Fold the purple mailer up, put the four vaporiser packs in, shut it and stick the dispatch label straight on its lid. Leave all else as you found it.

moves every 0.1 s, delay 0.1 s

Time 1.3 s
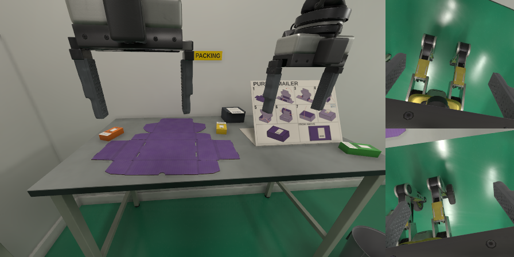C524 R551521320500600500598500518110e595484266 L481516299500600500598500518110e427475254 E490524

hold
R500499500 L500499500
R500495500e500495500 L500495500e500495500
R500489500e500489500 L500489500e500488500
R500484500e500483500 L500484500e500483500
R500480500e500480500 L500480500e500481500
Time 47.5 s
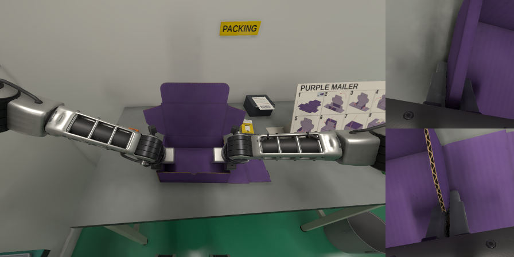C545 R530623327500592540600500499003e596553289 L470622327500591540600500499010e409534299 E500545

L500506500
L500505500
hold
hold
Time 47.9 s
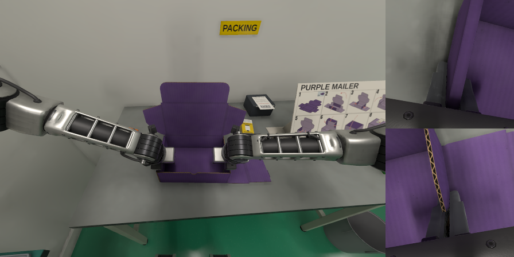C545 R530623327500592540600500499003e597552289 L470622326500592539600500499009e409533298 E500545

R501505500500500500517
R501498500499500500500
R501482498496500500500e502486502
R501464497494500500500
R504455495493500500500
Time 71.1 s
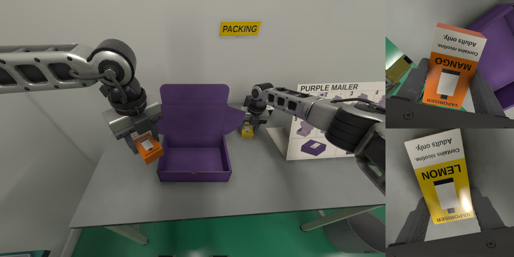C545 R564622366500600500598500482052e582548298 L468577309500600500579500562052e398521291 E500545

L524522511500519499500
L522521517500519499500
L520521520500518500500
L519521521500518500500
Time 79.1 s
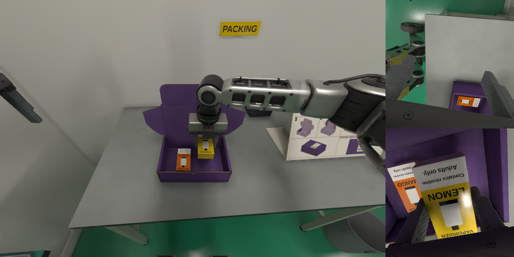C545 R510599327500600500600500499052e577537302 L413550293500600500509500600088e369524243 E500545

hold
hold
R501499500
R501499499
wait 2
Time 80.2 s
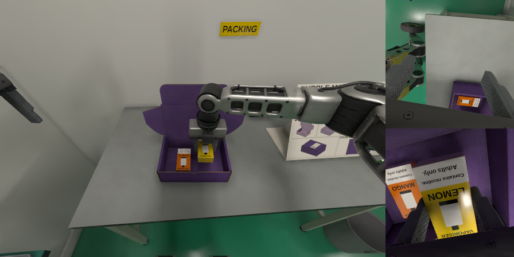C545 R510607326500600500600500499052e577541301 L413550293500600500509500600088e369524243 E500545

R500528500
R500521500e497508499
R500516500e497504500
R500512500500499500512
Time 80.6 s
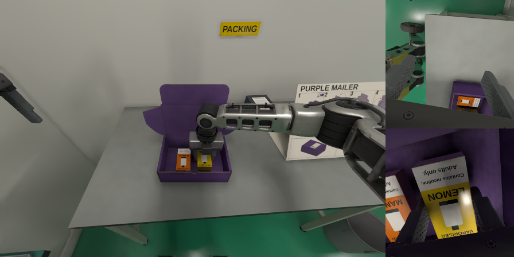C545 R510619326500600500600500499052e575548301 L413550293500600500509500600088e369524243 E500545

R500507500
R500502500500500500500
hold
hold
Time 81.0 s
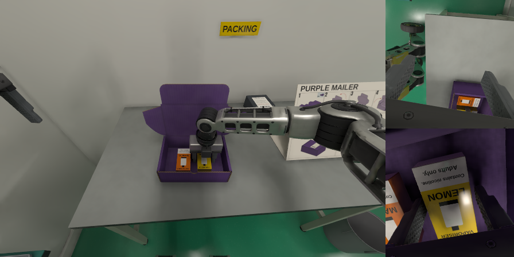C545 R510623326500600500600500500064e575549301 L413550293500600500509500600088e369524243 E500545

hold
R500498500 L500498500
R500491500e500491500 L500491500e500491501
R500482500e500482500 L500483500e500482500
R500477500e500478500 L500477500e500477501
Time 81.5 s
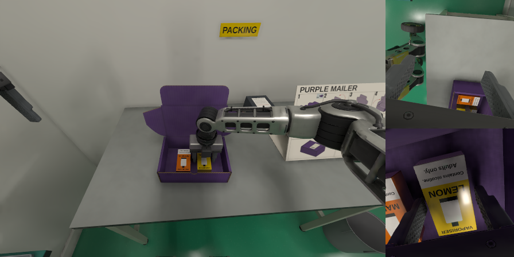C545 R510622326500600500600500500064e575550300 L413550293500600500509500600088e370525243 E500545

R500477500e500478500 L500476500e500477501
R500478500e500478500 L500478500e500477501
R500483500e499481500 L500483500e500480499
R500492500e499489500 L500492500e500489499
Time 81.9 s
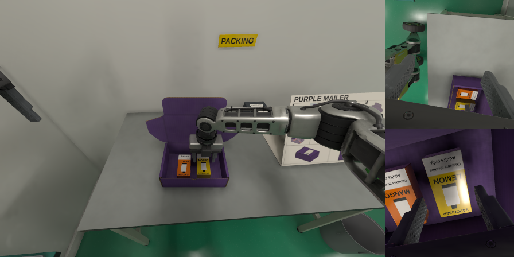C545 R510622326500600500600500500064e575550300 L413549293500600500509500600088e370525244 E500545

hold
R500500500 L500500500
hold
hold
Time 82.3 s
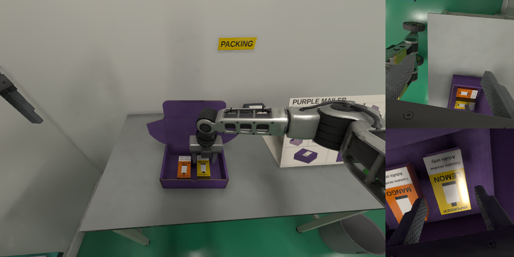C545 R510623326500600500600500500064e574549300 L413550293500600500509500600088e369524243 E500545

R507482498
R516467495
R530468490
R541478486
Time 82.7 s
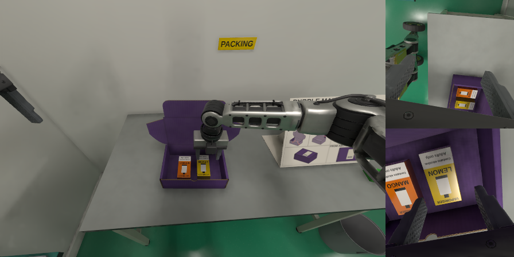C545 R515614325500600500600500500064e579545300 L413550293500600500509500600088e370524243 E500545

R547486484
R548491483e542490475
R549494484e541490471
R549494484e538490468
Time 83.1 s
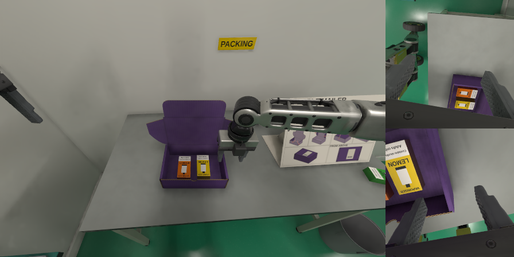C545 R535608318500600500600500500064e598540291 L413550293500600500509500600088e369524243 E500545

R549494483
R548494483
R543495485
R536495488
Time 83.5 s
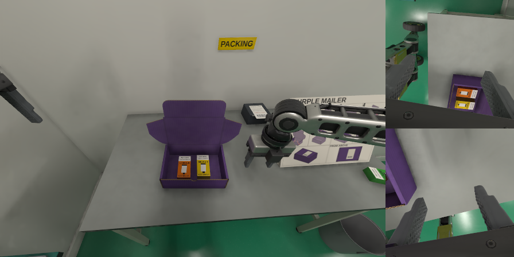C545 R556606310499600500600501500064e614537275 L413550293500600500509500600088e369524243 E500545

R521497493
hold
hold
hold
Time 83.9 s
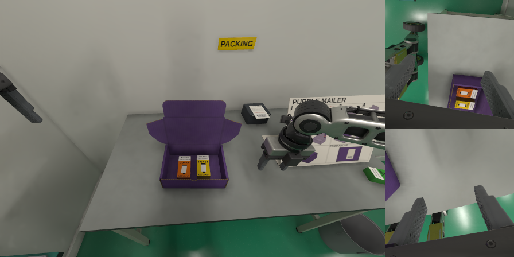C545 R563605308500600500600500500064e620535265 L413550293500600500509500600088e369524243 E500545

hold
B500500497
B500500490
B500500483
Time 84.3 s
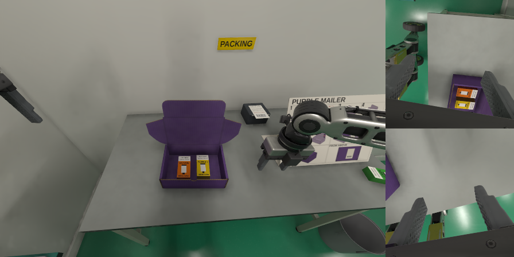C545 R563605308500600500600500500064e620535266 L413550293500600500509500600088e369524243 E500545

B500500476
R501500500 B500500469
B500500463
B500500457
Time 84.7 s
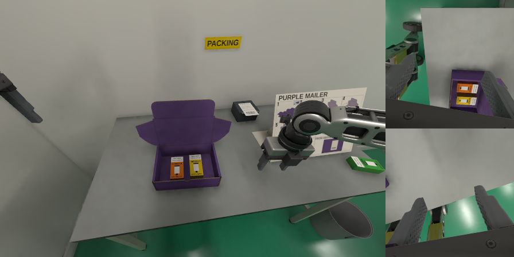C545 R564605308500600500600500500064e619535267 L413550293500600500509500600088e369524242 E500545

B500500451
L501500501 B500500445
B500500440
R501500499 B500500435
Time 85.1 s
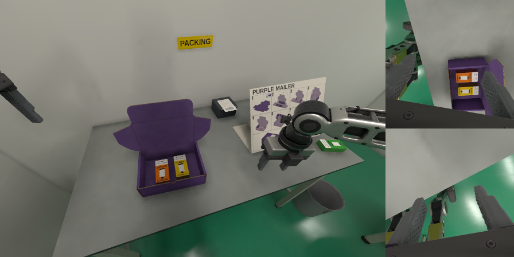C545 R564605308500600500600500500064e619535268 L414550293500600500509500600088e369524241 E500545

B500500431
B500500427
B500500424
B500500421
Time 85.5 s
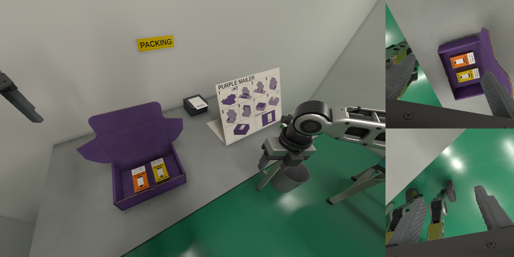C545 R564605308500600500600500500064e619535269 L414550293500600500509500600088e369524240 E500545

B500500419
B500500417
B500500417
B500500416
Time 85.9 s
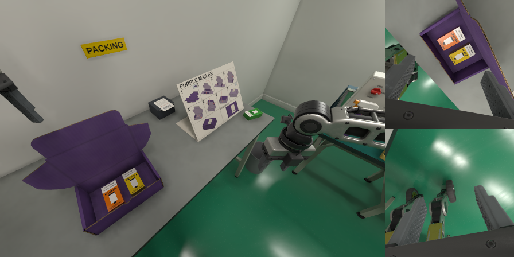C545 R564605308500600500600500500064e619535269 L414550293500600500509500600088e369524240 E500545

B500500416
B500500417
B500500419
B500500421
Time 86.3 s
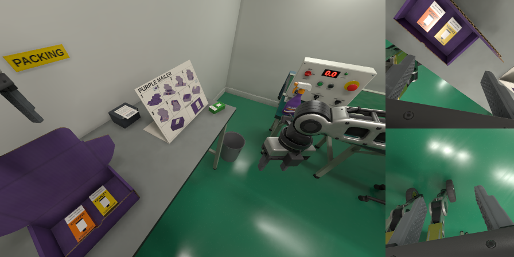C545 R564605308500600500600500500064e619535269 L414550293500600500509500600088e369524240 E500545

B500500424
B500500427
B500500430
B500500434
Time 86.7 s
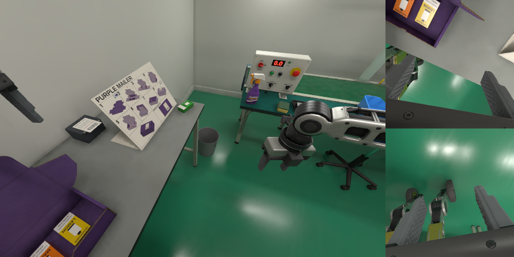C545 R564605308500600500600500500064e619535268 L414550293500600500509500600088e369524240 E500545

B500500439
B500500444
B500500450
R499500500 B500500456
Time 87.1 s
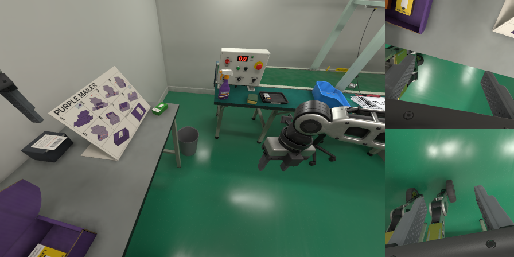C545 R564605308500600500600500500064e619535267 L414550293500600500509500600088e369524241 E500545

B500500462
B500500468
L499500499 B500500474
R500500501 B500500481
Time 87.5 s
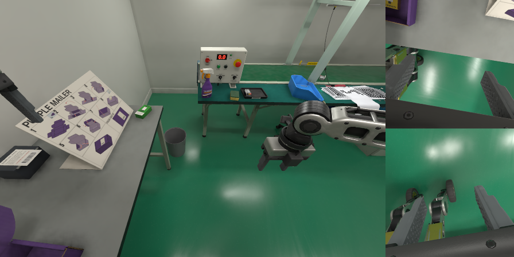C545 R563605308500600500600500500064e620535267 L414550293500600500509500600088e369524242 E500545

B500500489
R499500501
R499500500 B504500499
B512500500
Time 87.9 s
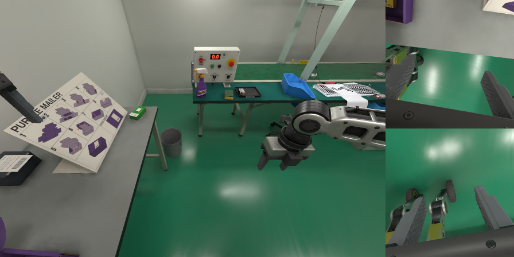C545 R563605308500600500600500500064e620535266 L413550293500600500509500600088e369524243 E500545

B521500500
B529500500
B537500500
B544500500
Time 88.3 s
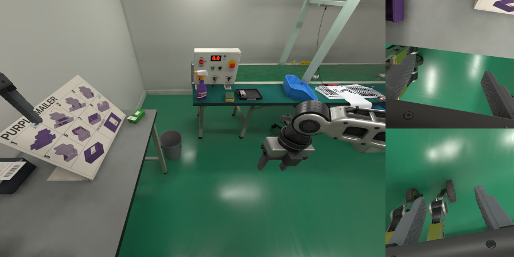C545 R563605308500600500600500500064e620535264 L413550293500600501509499600088e369524242 E500545

B550500500
B555500500
B560500500
B564500500
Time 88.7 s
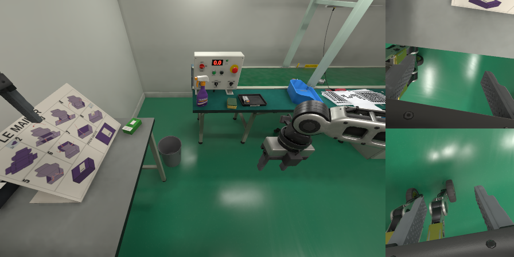C545 R563605308500600500600500500064e620535263 L413550293500600501509499600088e369524240 E500545

B567500500
B569500500
B570500500
B570500500
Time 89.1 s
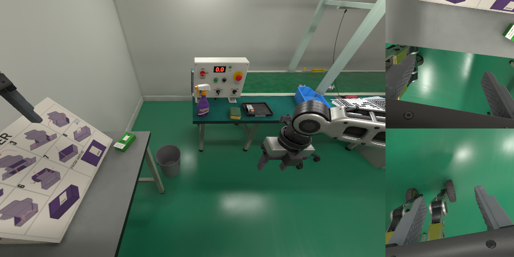C545 R563605308500600500600500500064e620535262 L413550293500600500509500600088e369524240 E500545

B568500500
B566500500
B563500500
B558500500
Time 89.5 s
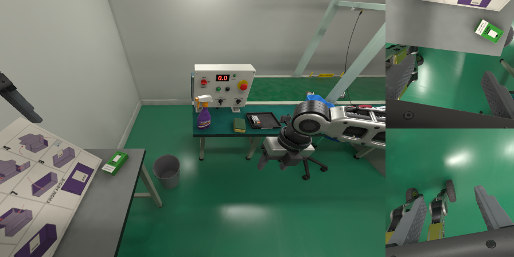C545 R563605308500600500600500500064e620535262 L413550293500600500509500600088e369524240 E500545

B553500500
B547500500
B540500500
B533500500
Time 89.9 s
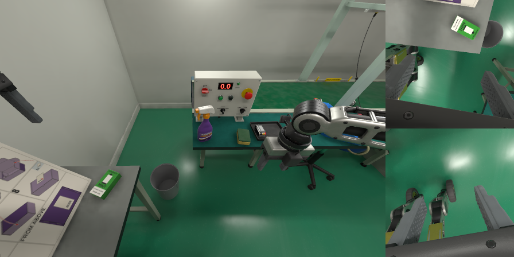C545 R563605308500600500600500500064e620535263 L413550293500600500509500600088e369524241 E500545

B525500500
B517500500
B509500500
hold
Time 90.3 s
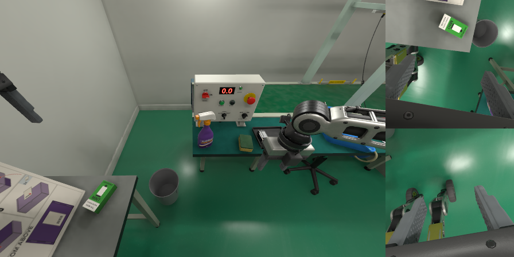C545 R563605308500600500600500500064e620535265 L413550293500600500509500600088e369524243 E500545

hold
hold
hold
R497501501500501500505 L497501500500499500500
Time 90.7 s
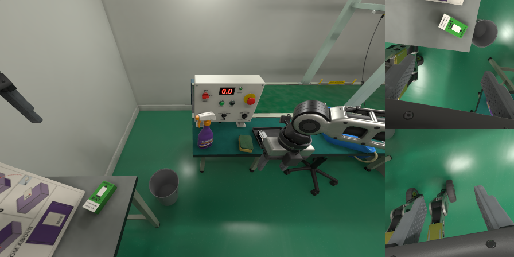C545 R563605308500600500600500500064e620535266 L413550293500600500509500600088e369524244 E500545

R481502504500506500500 L483503497501492501500
R464504507500511500503 L467505494502485501500
R454505509500513500500 L459507492503482501500
R451505510500514500503 L459507492503482502500
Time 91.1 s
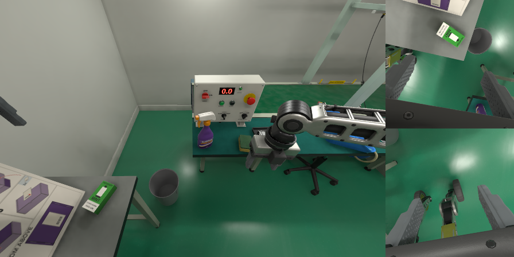C545 R553606310500600500599500488072e616537273 L404552291499600502494497600088e369527237 E500545

R450506510500515500500e463508538 L460507492503482503500
R450506510500515500503e460508535 L459507492503482503500
R450505510500515500500e460509530 L459507492503482502500
R450505510501515501503e458509526 L459507492503481502500
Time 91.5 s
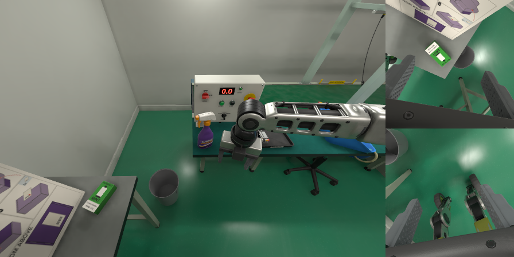C545 R531608315500600499594499467078e600541289 L386555288495600506467492594088e369532225 E500545

R450506510501515501500 L459506492503481502500e504499478
R450506510500515500503 L459506492503482502500e504494478
R450506510500515500500 L459507492503482502500e504492480
R450506509500515500503 L459507492503482502500e504493482
